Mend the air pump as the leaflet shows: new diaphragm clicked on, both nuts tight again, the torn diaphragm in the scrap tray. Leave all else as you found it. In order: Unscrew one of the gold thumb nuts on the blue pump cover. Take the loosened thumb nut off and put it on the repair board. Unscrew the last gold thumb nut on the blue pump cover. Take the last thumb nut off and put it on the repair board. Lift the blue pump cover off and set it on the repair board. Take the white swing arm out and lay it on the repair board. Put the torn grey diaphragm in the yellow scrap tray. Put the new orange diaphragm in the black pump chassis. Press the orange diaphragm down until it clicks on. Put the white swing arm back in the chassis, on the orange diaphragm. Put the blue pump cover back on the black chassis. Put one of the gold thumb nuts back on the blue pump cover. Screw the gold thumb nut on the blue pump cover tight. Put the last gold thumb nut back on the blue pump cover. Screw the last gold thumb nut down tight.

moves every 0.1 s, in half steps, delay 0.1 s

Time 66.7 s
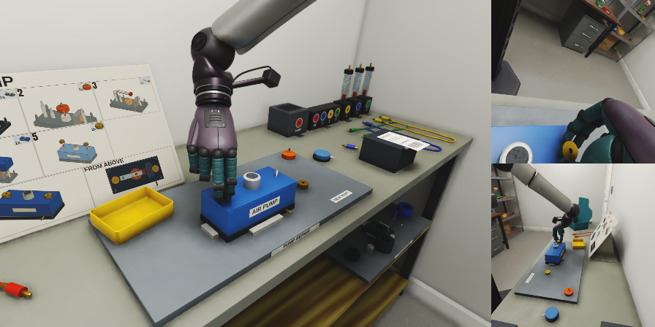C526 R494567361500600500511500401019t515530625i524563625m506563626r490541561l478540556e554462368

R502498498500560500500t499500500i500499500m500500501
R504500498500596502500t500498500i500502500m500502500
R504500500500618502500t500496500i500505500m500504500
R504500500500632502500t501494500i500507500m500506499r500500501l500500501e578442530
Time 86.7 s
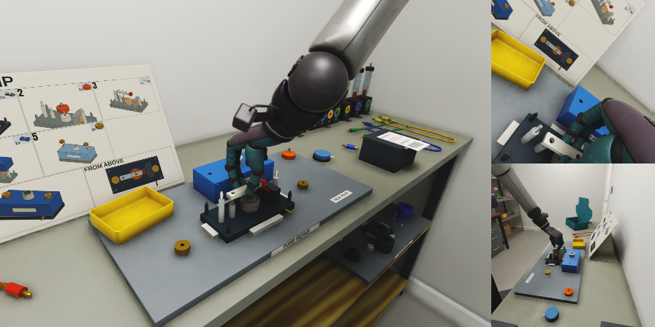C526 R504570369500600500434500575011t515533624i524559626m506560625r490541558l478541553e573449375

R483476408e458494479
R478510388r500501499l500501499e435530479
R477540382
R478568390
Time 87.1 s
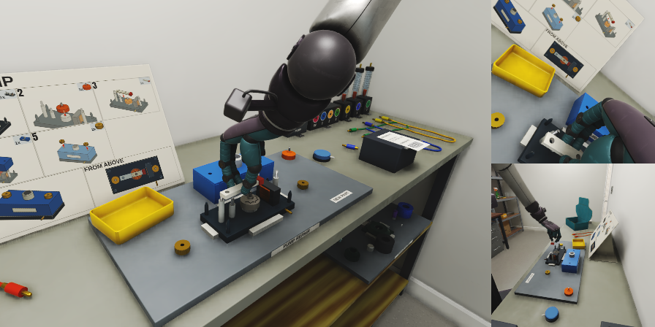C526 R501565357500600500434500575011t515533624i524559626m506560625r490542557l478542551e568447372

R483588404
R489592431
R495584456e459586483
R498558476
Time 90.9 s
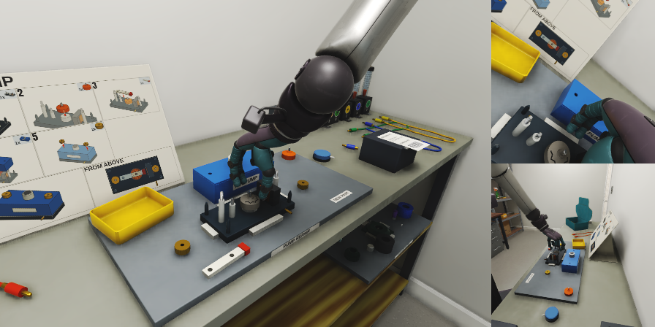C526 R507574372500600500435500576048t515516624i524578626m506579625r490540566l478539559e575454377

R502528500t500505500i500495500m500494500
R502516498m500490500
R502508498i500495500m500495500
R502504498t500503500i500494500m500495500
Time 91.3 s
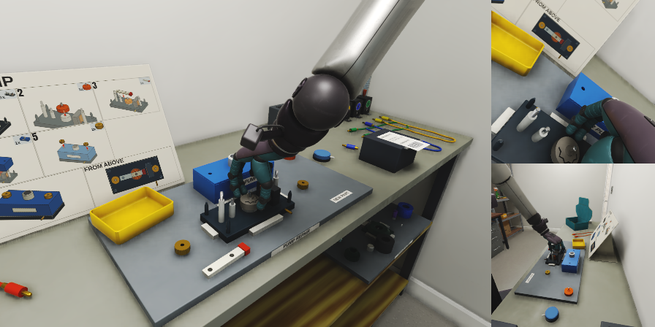C526 R507579372500600500435500576040t515519624i524574626m506573625r490540566l478539559e575457378

Rt500503500
Rt500503500
Rt500504499i500497499m500497499
Rt501516497i499492498m499492497r500500498l501501498
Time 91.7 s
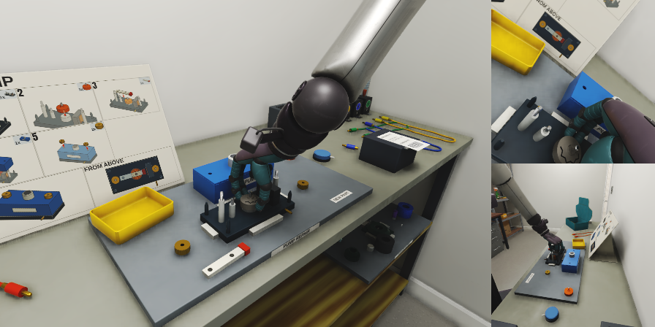C526 R507579372500600500435500576034t515521624i524570626m506570626r490540566l478539559e575458378

Rt502526492i498487496m499487495r500500497
Rt502527492i498486496l501501497
Rm500487496r500500497
Rt503520495i499488497m500490497r500500497l500500498
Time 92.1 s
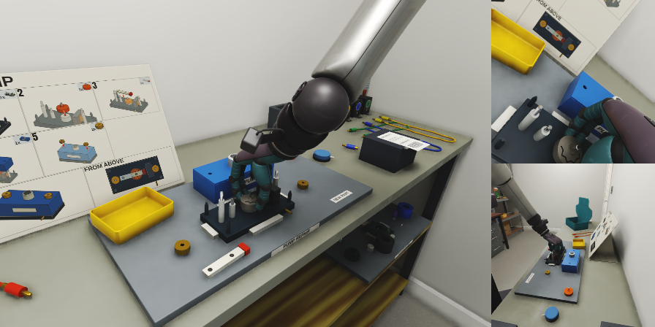C526 R507580372500600500435500576029t514524624i523568625m506568625r490540563l479540556e575458378

R502494500t502513497i499492498m500493498r500500497l500500498
R502492500t502511498i499493499m500494498r500500497l500500498
R502490500t502510498i499494499m500495498l500501498
R502488500t502510498r500501497l500501498
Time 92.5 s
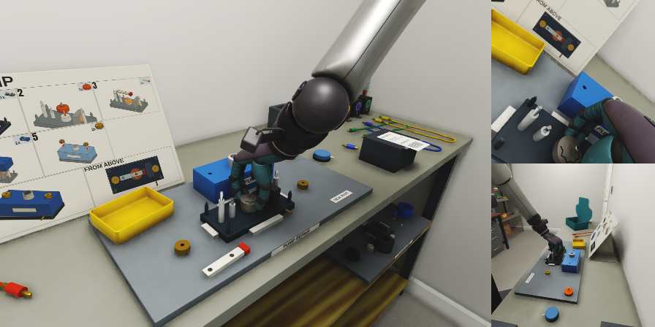C526 R507579372500600500435500576030t515523624i524568625m506568625r490540560l479540554e575457378

R502488498t501508499i500495499m500496499l500501498
Ri500496499m500497499
Rr499501499l500501499
Rt501509498i499495499
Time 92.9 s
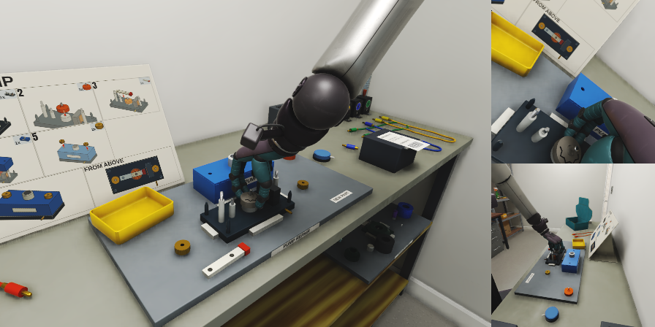C526 R507578372500600500435500576031t515522624i524568625m506568625r491541557l478541552e575456378

Rt501510498m500496499r499501499
Rr500501499
Rt501509498
Rt501507499i499496499m500497499
R502496500t501506499
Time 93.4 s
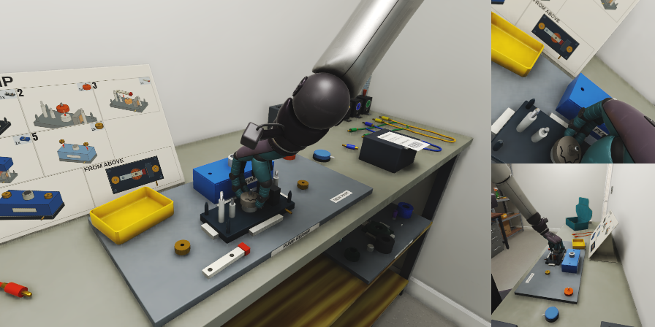C526 R507578372500600500435500576031t515522624i524569626m506568625r490542556l478542551e575456378

R502490500t500505499i500497499m500498499r500500501l501499501e508498503
R502482500t500504499r500499502l501499502e508492501
R498464498500508500500i500498500m500499500r500499503l501499503
R492444497500518500500r500499503
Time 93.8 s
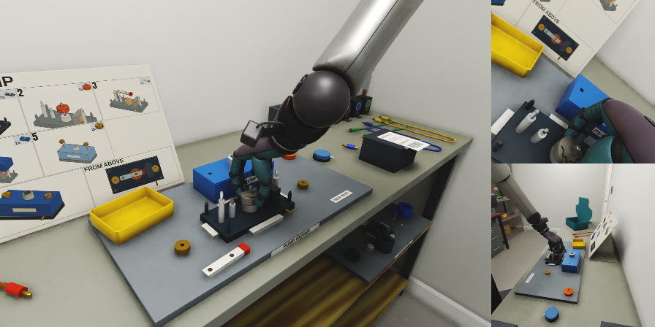C526 R507577372500600500435500576029t515524624i524567625m506567625r490542557l479541552e575456378

R466428493500528502500l500499502
R441424489500534500500i500498500m500498500r500500502
R407440485500536500500t500501500e425482460
R383462481500538500500l500500501e405512455
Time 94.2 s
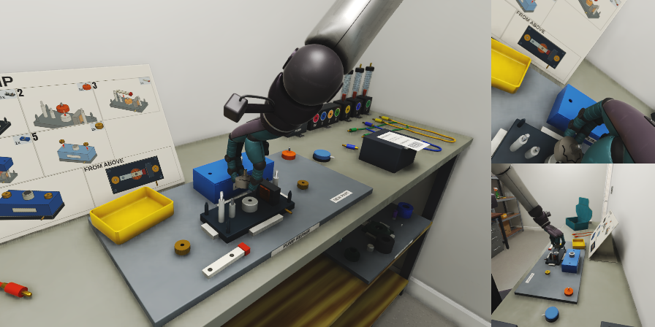C526 R502568372500600500445500583028t515524624i524567626m506567625r490541560l479540555e572449375

R369492476500540500500t500502500i499498499e397546454
R363512476500540500500
R365530476500540500500r500500501
R367540478500538500500i500499500
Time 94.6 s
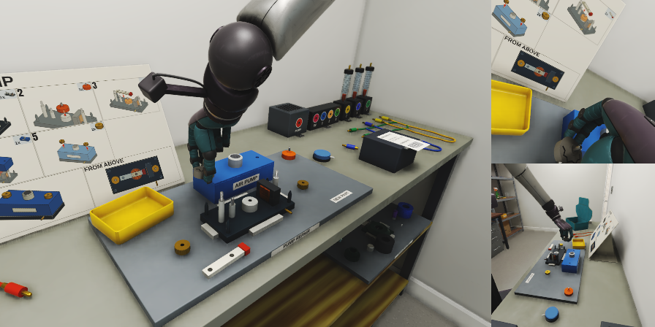C526 R480565369500600500467500594028t515524624i523566625m506566625r490541561l478540556e552456365

R375548478500538500500
R385550481502538502500
R413544485502536502500
R443536490502532502500
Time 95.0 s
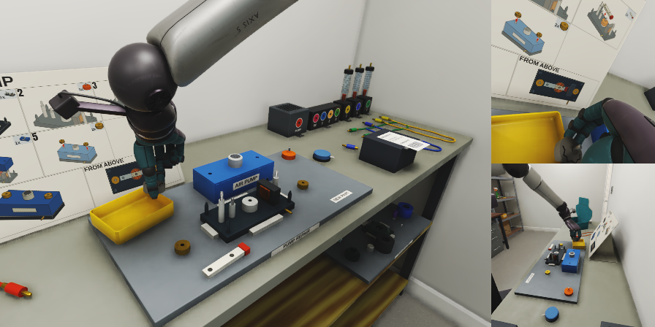C526 R459572366500600500487500599028t515524624i523567625m506566625r490541562l478540556e536472351

R470522496
hold
R498502500500504500500
hold
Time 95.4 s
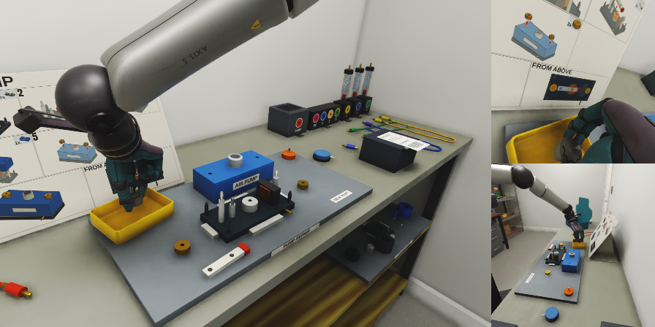C526 R454576365500600500498500600028t515524624i523567625m506566625r490541562l478540556e532478346

R502498498
hold
hold
R504506500
R508514501
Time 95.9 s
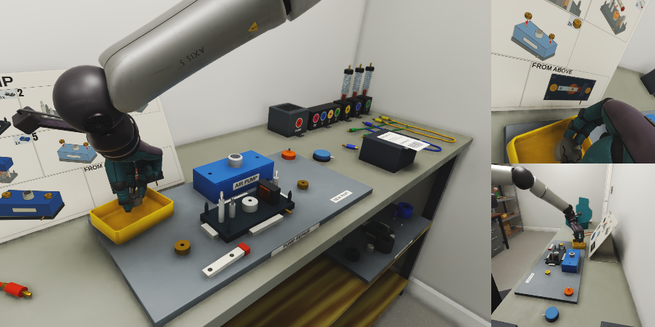C526 R453577365500600500499500600028t515524624i523567625m506566625r490541562l478540556e532478345

R508528501
R506536500
R504532500
R504524500
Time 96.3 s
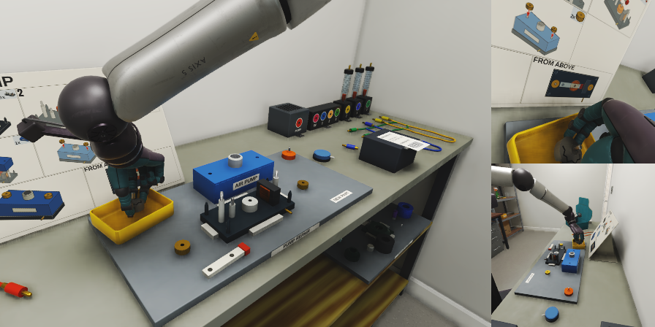C526 R454580365500600500499500600028t515524624i523567625m506566625r490541562l478540556e532481345

R502512500t500501500i500499500
Rt500499500i500501500m500501500
R502504498t500497500i500503500m500504500
Rt500495500i500505500m500506500
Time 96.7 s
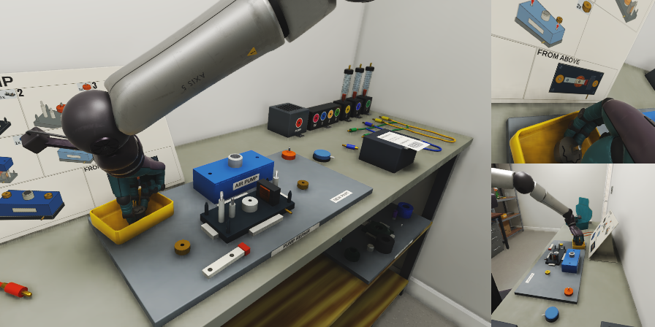C526 R454584365500600500499500600029t515523624i523567625m506567625r490541562l478540556e532483344

Rt500492500i500510500m500510500r500500502l500500502
Rm500507500
Rt500498500i500507500r500499503
Rt500501500i500502500l500500501
